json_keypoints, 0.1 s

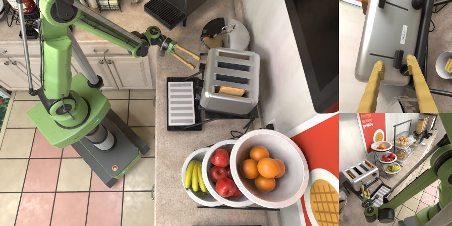R 385 619 1210, 95 24 -20, -6 -48 -87, 43. Camera 757 53 2175, -26 26 -93, 71 70 0
{"arm": {"points": [271.1, 590.3, 1234.2, 387.1, 634.1, 1237.9, 383.1, 603.6, 1182.5]}}

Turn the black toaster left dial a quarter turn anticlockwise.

{"arm": {"points": [269.4, 581.7, 1211.5, 377.3, 641.4, 1225.1, 381.7, 612.8, 1168.9]}}
